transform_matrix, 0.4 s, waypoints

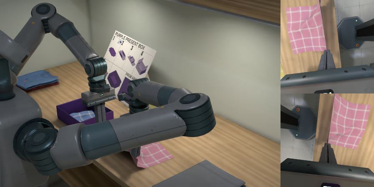R 446 -148 885, -3 11 -99, 100 0 -3, 2. L 445 77 885, -4 -10 -99, -100 0 4, 2. Base. Camera -379 -1306 1754, 54 73 -41, 80 -60 -3
right matrix: 0.006 0.999 -0.034 0.446 0.994 -0.002 0.109 -0.148 0.109 -0.035 -0.993 0.885; gripper: 0.002
left matrix: 0.007 -0.999 -0.038 0.445 -0.995 -0.003 -0.101 0.077 0.101 0.039 -0.994 0.885; gripper: 0.002
base: 0.000 0.000 0.000

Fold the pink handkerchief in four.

right matrix: 0.022 0.986 -0.168 0.373 0.993 -0.003 0.117 -0.150 0.115 -0.170 -0.979 0.845; gripper: 0.000
left matrix: 0.020 -0.986 -0.168 0.372 -0.995 -0.003 -0.101 0.078 0.099 0.169 -0.981 0.845; gripper: 0.000
